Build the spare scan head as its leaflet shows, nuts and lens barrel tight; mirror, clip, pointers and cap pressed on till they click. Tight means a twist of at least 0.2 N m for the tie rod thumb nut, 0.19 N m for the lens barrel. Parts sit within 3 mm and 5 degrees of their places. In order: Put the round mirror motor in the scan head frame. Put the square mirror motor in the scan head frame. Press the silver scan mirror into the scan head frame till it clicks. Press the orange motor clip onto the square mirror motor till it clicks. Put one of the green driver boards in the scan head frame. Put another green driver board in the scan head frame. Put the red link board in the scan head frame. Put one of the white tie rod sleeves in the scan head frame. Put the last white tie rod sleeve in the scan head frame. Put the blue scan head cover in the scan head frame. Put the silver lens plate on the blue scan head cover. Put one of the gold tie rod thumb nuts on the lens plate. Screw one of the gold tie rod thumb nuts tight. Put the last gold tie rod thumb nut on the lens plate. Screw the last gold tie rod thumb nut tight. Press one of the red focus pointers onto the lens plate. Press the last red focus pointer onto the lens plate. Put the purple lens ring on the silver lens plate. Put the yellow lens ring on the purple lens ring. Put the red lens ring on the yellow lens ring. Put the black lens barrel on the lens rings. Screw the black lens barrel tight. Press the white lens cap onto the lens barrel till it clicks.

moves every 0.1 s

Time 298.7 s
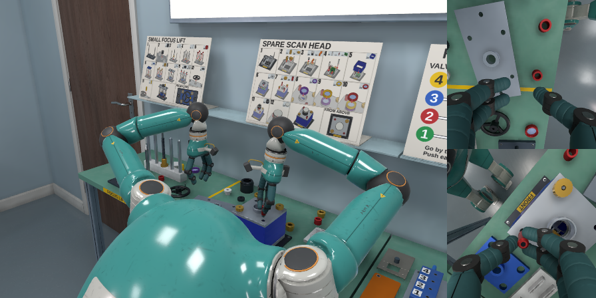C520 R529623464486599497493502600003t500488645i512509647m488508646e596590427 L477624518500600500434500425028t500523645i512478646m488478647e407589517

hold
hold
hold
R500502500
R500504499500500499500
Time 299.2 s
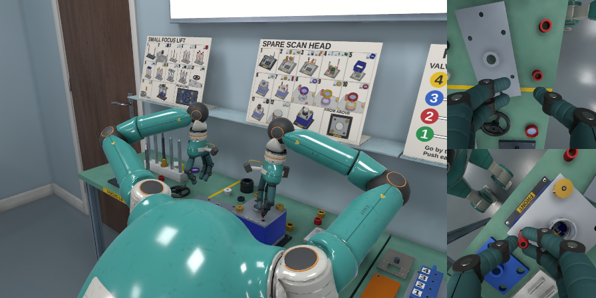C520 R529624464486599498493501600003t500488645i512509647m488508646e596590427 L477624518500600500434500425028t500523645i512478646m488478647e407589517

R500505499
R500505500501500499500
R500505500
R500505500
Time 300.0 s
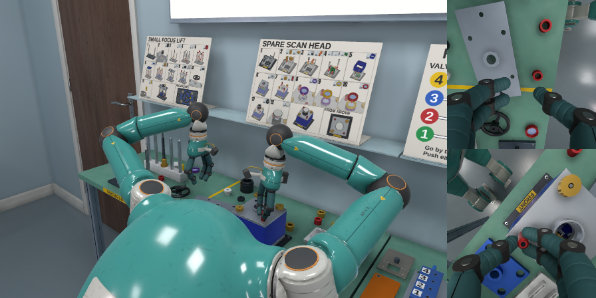C520 R529628464487599498493501600003t500488645i512509647m488508646e597593428 L477624518500600500434500425028t500523645i512478646m488478647e407589517

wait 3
Rt500504499i500496499m500497499
Rt500498500i500503500m500504500
Rt500491500i500510500m500512500
Rt500489500i500512500m500514500
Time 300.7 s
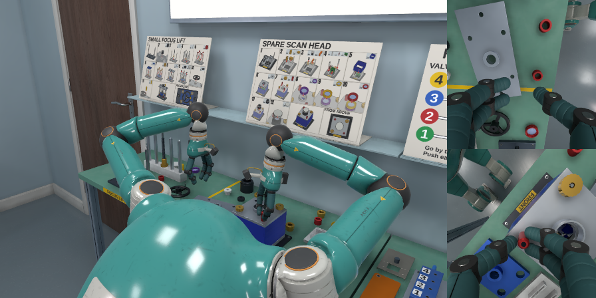C520 R529628464487599498493501600013t500484645i512514647m488514646e597593428 L477624518500600500434500425028t500523645i512478646m488478647e407589517

Rt500490500i500512499m500512500
Rt500495500i500506500m500506500
hold
hold
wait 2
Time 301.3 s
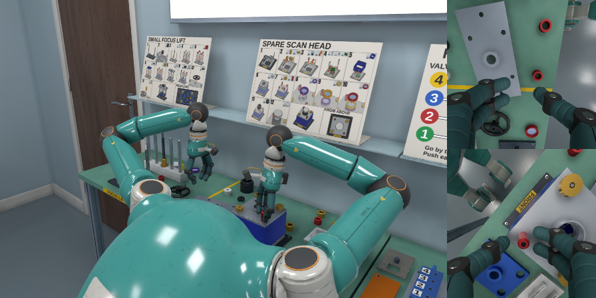C520 R529628464487599498493501600028t500477645i512522647m488522646e597593428 L477624518500600500434500425028t500523645i512478646m488478647e407589517

R500493500
R501481500
R511481501500505501500e504487490
R529495503500513503500e518499477
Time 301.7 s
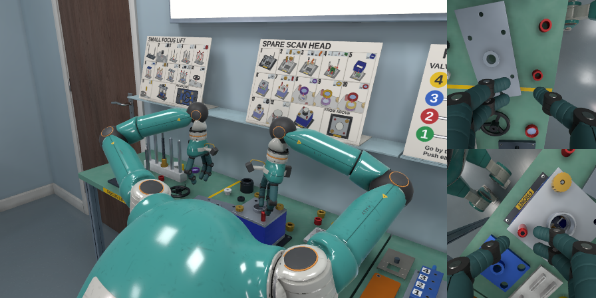C520 R530623464486599499496501600028t500477645i512522647m488522646e597590426 L477624518500600500434500425028t500523645i512478646m488478647e407589517

R547509505500520505500
R557518506500524506500
R560520506502526506500
R559521505503526506500
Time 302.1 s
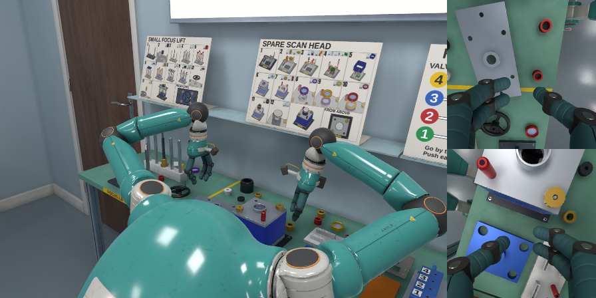C520 R553629466479598506529501596028t500477645i512522647m488522646e610597409 L477624518500600500434500425028t500523645i512478646m488478647e407590517

R560521505503526506500
R560522506503526506500e515513456
R558521506504526505500e511509458
R557521505505526504500
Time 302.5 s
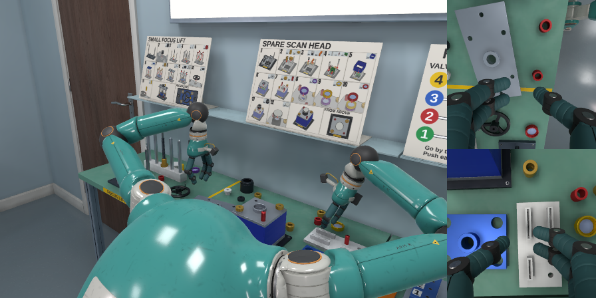C520 R581639469475594522567501574028t500477645i512522647m488522646e617603390 L477624518500600500434500425028t500523645i512478646m488478647e407589517

R551519504505523503500
R542515503504518503500
R527509503503512501500
R512504501501506500500
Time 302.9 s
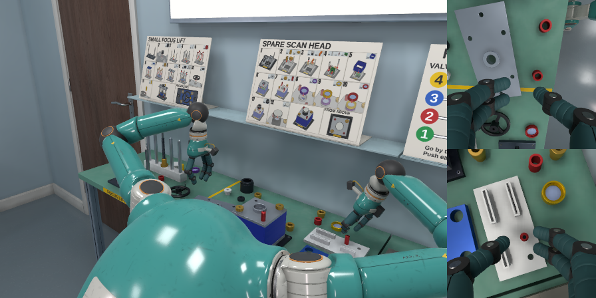C520 R596644471478592532582500557028t500477645i512522647m488522646e618607380 L477624518500600500434500425028t500523645i512478646m488478647e407589517

hold
hold
hold
R498506502495500497500
R497513503491499493500
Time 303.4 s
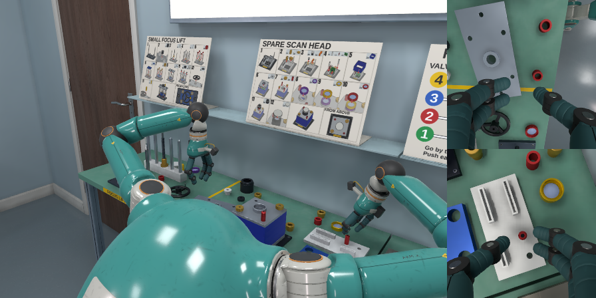C520 R596646471480593529583500556028t500477645i512522647m488522646e618607381 L477624518500600500434500425028t500523645i512478646m488478647e407589517

R497516504490499492500
R497515502490500493500
R497513501491500494500
R498510502493500495500
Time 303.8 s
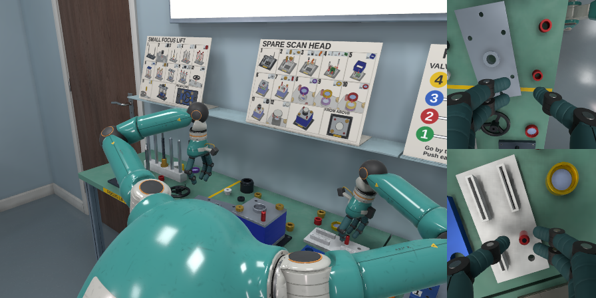C520 R595652471489598517582500557028t500477645i512522647m488522646e617607390 L477624518500600500434500425028t500523645i512478646m488478647e407589517

R499506502496500497500
hold
hold
Rt500504500i500496500m500497500
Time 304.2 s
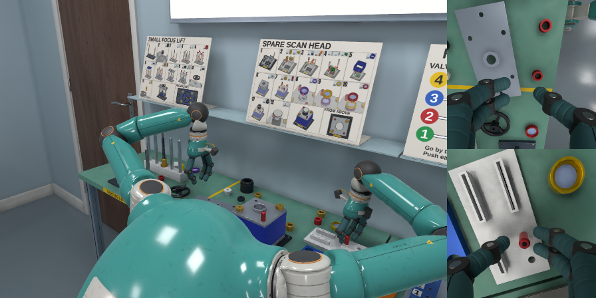C520 R595654472492599512582500557028t500477645i512522647m488522646e617607393 L477624518500600500434500425028t500523645i512478646m488478647e407589517

R500500500t500505500i500495500m500496500
Rt500505500i500495500m500496500
Rt500505500i500495500m500496500
Rt500505500i500495500m500496500
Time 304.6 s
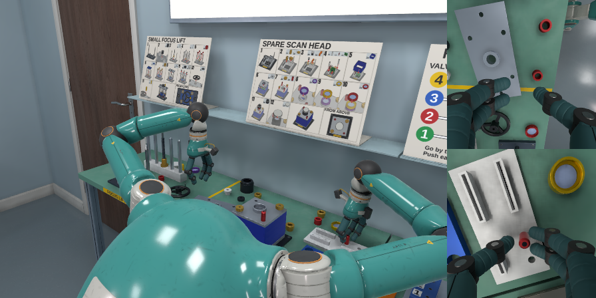C520 R595654472492599512582500557018t500482645i512517647m488518646e617607393 L477624518500600500434500425028t500523645i512478646m488478647e407589517

Rt500505500i500495500m500496500
Rt500505500i500495500m500496500
Rt500505500i500495500m500496500
Rt500505500i500495500m500496500
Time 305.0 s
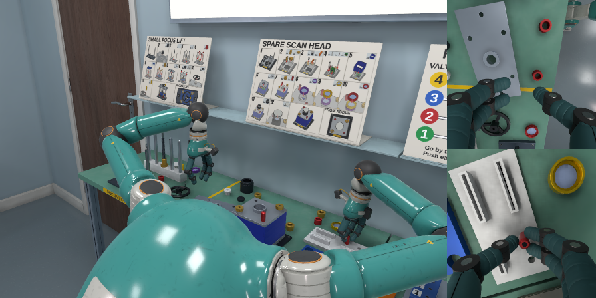C520 R595654472492599512582500557007t500488645i512512647m488513646e617607393 L477624518500600500434500425028t500523645i512478646m488478647e407589517

Rt500501500i500497500m500496500
Rt500501499i500498499m500499500
Rt500504498i500496498m500498499
Rt500507497i500495497m500497498
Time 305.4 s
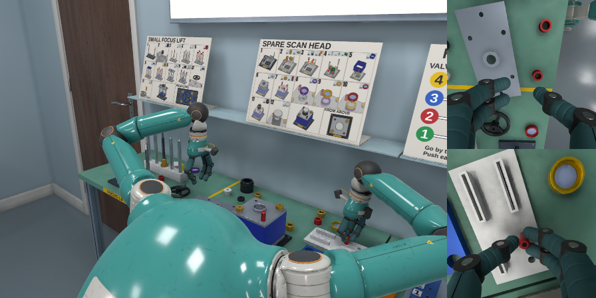C520 R595654472492599512582500557004t500489645i512510647m488512646e617607393 L477624518500600500434500425028t500523645i512478646m488478647e407589517

Ri500496498
hold
Rt500505498m500496499
hold
R500499500i500497499
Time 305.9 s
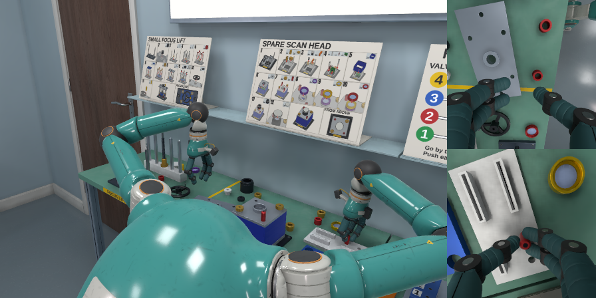C520 R595654472492599512582500557003t500490645i512509646m488512646e617607393 L477624518500600500434500425028t500523645i512478646m488478647e407589517

R499493500
R498486500
R492483501501499500500
R483483503501498501500t500503499i500498500m500497499
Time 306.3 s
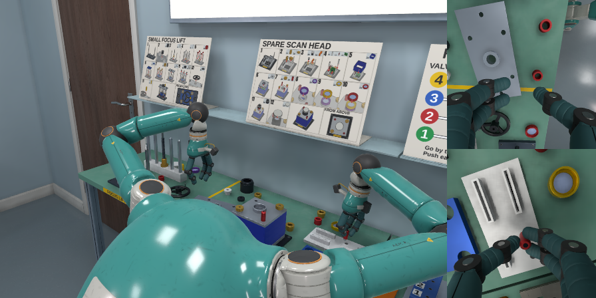C520 R593648472492599513582499558003t500490645i512509646m488512646e616606394 L477624518500600500434500425028t500523645i512478646m488478647e407589517

R470479506503495502500
R460475509504493503500e495489515
R454473514504489504500e492488522 Le499499499
R452471519505485504500
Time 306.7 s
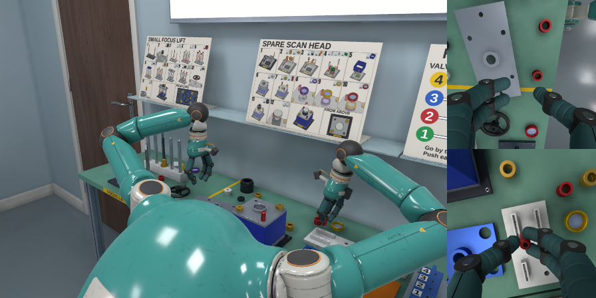C520 R575637477486598517573499568004t500490645i512510647m488512646e614602400 L477624518500600500434500425028t500523645i512478646m488478647e407589517

R452471525505481505500
R453473528504478504500
R451475527502480502500
R447478523500485499500
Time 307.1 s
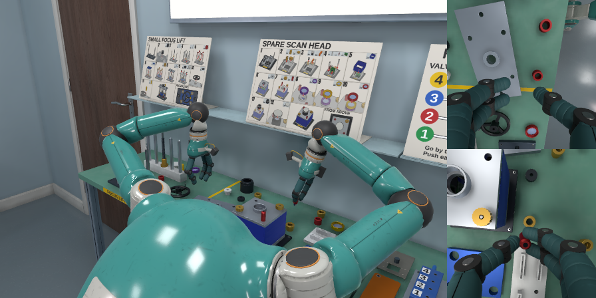C520 R555626489477596515551499586004t500490645i512510647m488512646e606598418 L477624518500600500434500425028t500523645i512478646m488478647e407589517

R443483516498490495500
R442486511497494492500e459476538
R448489507497497491500e459475531
R457493505497499493500
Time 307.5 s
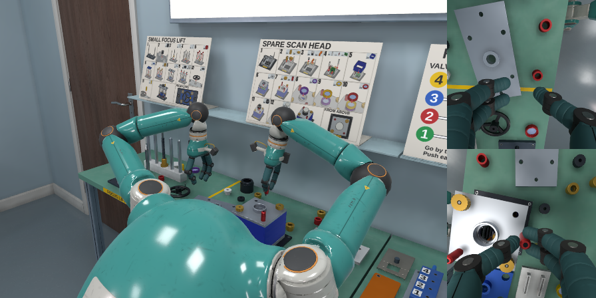C520 R534621493485598510543498590004t500490645i512510647m488512646e589588435 L477624518500600500434500425028t500523645i512478646m488478647e407589517

R472505503498500495500
R484514502499500497500
R493512501
R498504500
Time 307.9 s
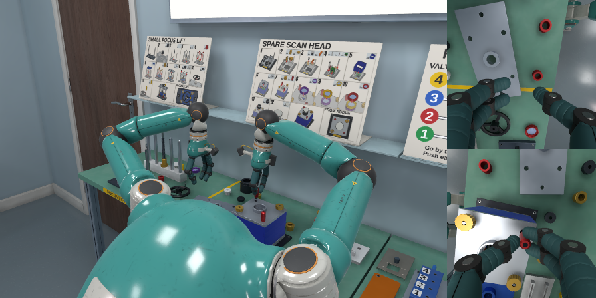C520 R525624494491599507543498590004t500490645i512510647m488512646e582588440 L477624518500600500434500425028t500523645i512478646m488478647e407589517

hold
hold
hold
R500502500501500500500
R500505500501500499500
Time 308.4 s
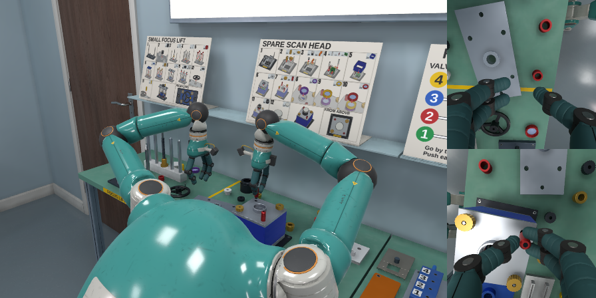C520 R525624494490599508543497590004t500490645i512510647m488512646e582588439 L477624518500600500434500425028t500523645i512478646m488478647e407589517

R500506499501500499500
R499505499
R500505500
R500505500
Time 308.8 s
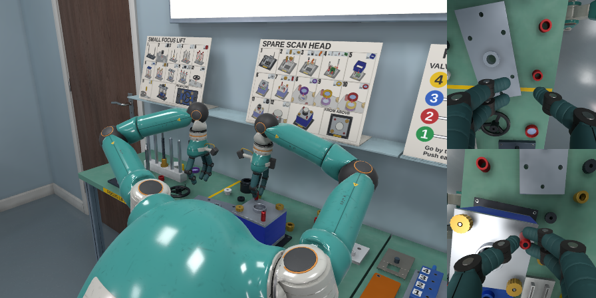C520 R525627494491599509543496590004t500490645i512510647m488512646e583589439 L477624518500600500434500425028t500523645i512478646m488478647e407589517

R500506500
R500505500
R500503500
Ri500497499m500496499
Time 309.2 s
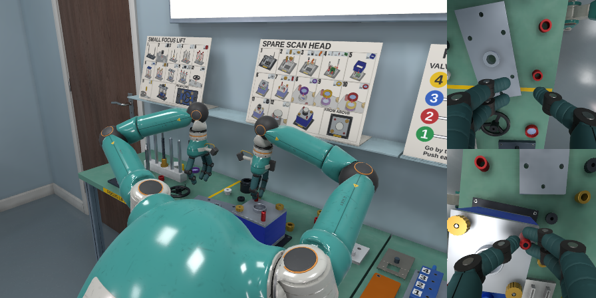C520 R525628494491599509543496590003t500490645i512509647m488512646e583590439 L477624518500600500434500425028t500523645i512478646m488478647e407589517

Rm500495498
Rt500505498i500496498
Rt500503499i500497499m500496499
Rt500501500i500499500m500499500
Rt500499500i500501500m500501500
Rt500498500i500503500m500502500
Rt500496500i500504500m500504500
Rt500496500i500505500m500504500
Rm500504500
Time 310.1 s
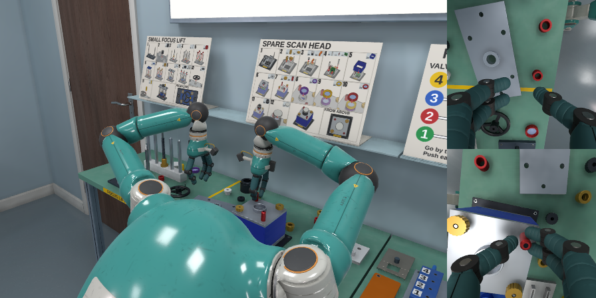C520 R525629494491599509543496590009t500487645i512512647m488515646e583590439 L477624518500600500434500425028t500523645i512478646m488478647e407589517

Rm500501500
Rt500498500i500502500m500499500
Ri500501500
R500498500
R500491500
